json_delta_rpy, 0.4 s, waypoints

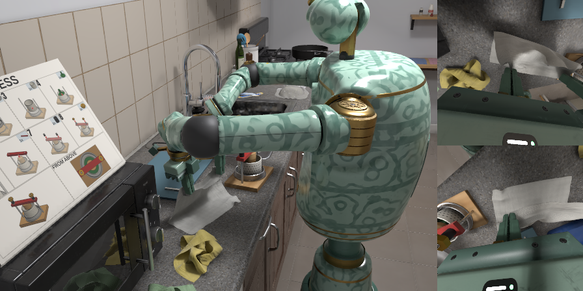R 396 -64 122, 1 3 -100, 40 92 3, 2. L 458 82 127, -8 -19 -98, -38 -90 21, 2. Base. Camera 128 1126 726, 20 -90 -39, -98 -21 -4

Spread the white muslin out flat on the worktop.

{"right": {"position": {"x": 14.2, "y": -8.6, "z": 27.1}, "rotation": {"roll": -1.0, "pitch": -2.7, "yaw": 0.9}, "grip": 0.03}, "left": {"position": {"x": 12.0, "y": -8.3, "z": 26.7}, "rotation": {"roll": -0.2, "pitch": -3.0, "yaw": 0.7}, "grip": 0.00}, "base": {"forward": 0.0, "left": -0.1, "turn_left": 0.0}}
